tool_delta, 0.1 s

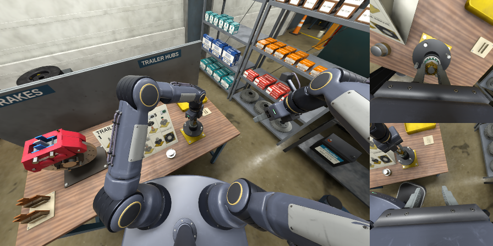R 316 394 306, -14 93 33, 93 0 38, 54. L 54 628 455, -1 100 0, 66 0 75, 29. Base. Head 0 55. Camera 778, 0 82 57, 100 0 0

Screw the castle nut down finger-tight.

R500500500500500500500 L500501501500500555497 B500500500
